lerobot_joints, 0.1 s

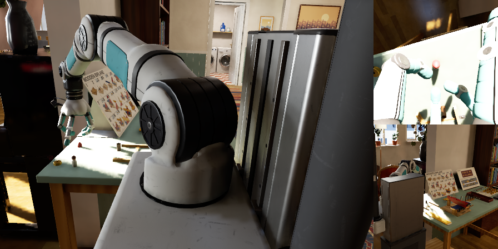R joints 55 67 46 0 66 105, 474 -598 55, -1 0 -100, -94 -33 1, 28, tips 0 -22 133, 110 -36 132, 13 18 133, -13 18 133, -112 -37 129. Torso joints 709. Base. Camera 73 359 455, -3 -94 -34, -100 2 4
{"j1.pos": 55.2, "j2.pos": 67.3, "j3.pos": 46.4, "j4.pos": -0.2, "j5.pos": 66.4, "j6.pos": 105.4, "grip.pos": 18, "thumb_x.pos": 0.0, "thumb_y.pos": -21.9, "thumb_z.pos": 132.8, "index_x.pos": 109.8, "index_y.pos": -35.9, "index_z.pos": 131.9, "middle_x.pos": 13.1, "middle_y.pos": 17.9, "middle_z.pos": 132.7, "ring_x.pos": -13.1, "ring_y.pos": 17.5, "ring_z.pos": 132.5, "little_x.pos": -112.4, "little_y.pos": -36.6, "little_z.pos": 129.4, "t1.pos": 709.0, "forward.pos": 0.0, "left.pos": 0.0, "turn_left.pos": 0.0}

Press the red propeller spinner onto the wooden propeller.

{"j1.pos": 55.3, "j2.pos": 68.5, "j3.pos": 46.1, "j4.pos": -0.2, "j5.pos": 65.3, "j6.pos": 104.9, "grip.pos": 18, "thumb_x.pos": 0.0, "thumb_y.pos": -22.5, "thumb_z.pos": 132.7, "index_x.pos": 113.4, "index_y.pos": -37.0, "index_z.pos": 128.3, "middle_x.pos": 13.2, "middle_y.pos": 17.9, "middle_z.pos": 132.7, "ring_x.pos": -13.1, "ring_y.pos": 17.5, "ring_z.pos": 132.5, "little_x.pos": -112.0, "little_y.pos": -36.5, "little_z.pos": 129.8, "t1.pos": 709.2, "forward.pos": 0.0, "left.pos": 0.0, "turn_left.pos": 0.0}
